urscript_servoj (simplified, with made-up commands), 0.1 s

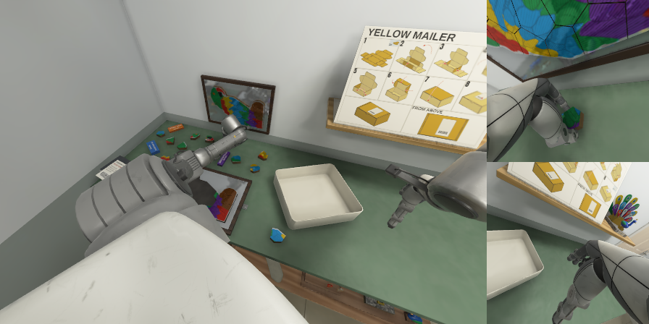R joints 79 41 -64 113 -127 93 -97, 562 -24 304, 0 0 -100, 100 0 0, 104, tips 9 -10 133, 25 112 135, 7 113 135, -11 113 131. L joints 16 45 -5 62 11 -64 66, 570 735 21, 0 0 -100, -39 -92 0, 23, tips 14 -21 134, 17 -74 135, 7 -47 75, -11 -43 67. Torso joints 822. Base. Head 50 47. Camera 107 64 720, 44 52 -73, 77 -64 0
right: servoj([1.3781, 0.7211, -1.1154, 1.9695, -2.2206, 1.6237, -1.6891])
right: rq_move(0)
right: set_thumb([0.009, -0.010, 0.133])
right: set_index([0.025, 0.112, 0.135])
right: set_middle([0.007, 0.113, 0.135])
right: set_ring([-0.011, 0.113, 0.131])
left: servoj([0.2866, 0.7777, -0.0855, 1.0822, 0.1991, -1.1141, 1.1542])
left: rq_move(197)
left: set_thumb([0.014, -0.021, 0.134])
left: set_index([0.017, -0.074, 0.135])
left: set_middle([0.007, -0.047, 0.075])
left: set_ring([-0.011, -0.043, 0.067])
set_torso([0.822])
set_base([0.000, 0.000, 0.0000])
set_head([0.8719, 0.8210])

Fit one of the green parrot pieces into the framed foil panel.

right: servoj([1.3782, 0.7213, -1.1152, 1.9705, -2.2206, 1.6242, -1.6885])
left: servoj([0.2630, 0.7887, -0.0631, 1.1546, 0.2032, -1.1723, 1.1571])
left: rq_move(233)
left: set_thumb([0.014, -0.029, 0.133])
left: set_index([0.017, -0.068, 0.134])
left: set_middle([0.007, -0.047, 0.072])
left: set_ring([-0.011, -0.043, 0.064])
set_base([0.000, 0.000, 0.0002])
